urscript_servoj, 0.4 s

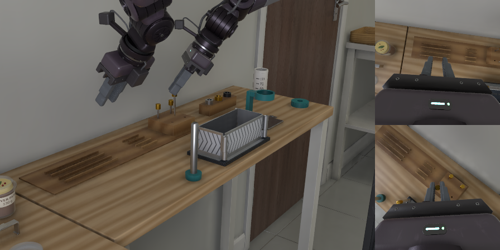R joints 45 31 -83 92 -28 -35 -108, 493 18 130, 41 39 -82, 69 -72 1, 13. L joints 53 79 -96 120 -16 -41 -77, 444 307 184, 57 3 -82, 5 -100 0, 24. Torso joints 916. Base. Camera -309 1037 503, 56 -75 -34, -80 -60 2
servoj([0.7876, 0.5409, -1.4413, 1.6047, -0.4910, -0.6125, -1.8936]) # right
rq_move(226) # right
servoj([0.9197, 1.3793, -1.6702, 2.0870, -0.2801, -0.7141, -1.3375]) # left
rq_move(199) # left
set_torso([0.916])
set_base([0.000, 0.000, 0.0000])

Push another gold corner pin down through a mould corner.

servoj([0.7421, 0.5930, -1.4867, 1.8730, -0.4741, -0.7853, -1.8515]) # right
rq_move(254) # right
servoj([0.9199, 1.3787, -1.6698, 2.0858, -0.2812, -0.7135, -1.3369]) # left
set_base([0.000, 0.000, -0.0001])
